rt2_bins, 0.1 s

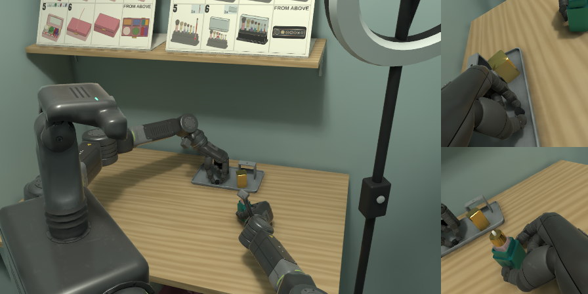R 559 197 828, 0 87 -50, 100 0 0, 16, tips 14 25 124, 15 69 125, 7 45 63, -10 43 55, -22 42 51. L 601 397 819, -9 -10 -99, -75 66 0, 4, tips 15 -32 125, 16 -58 126, 7 -44 74, -10 -40 66, -22 -39 59. Base. Camera -55 -581 1616, 49 72 -49, 81 -59 -5

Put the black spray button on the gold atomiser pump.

0 128 128 128 128 128 128 252 128 128 128 128 128 128 128 128 128 128 128 128 128 128 128 128 128 128 128 128 128 255 128 124 126 128 132 126 129 128 127 128 128 126 128 128 127 128 128 128
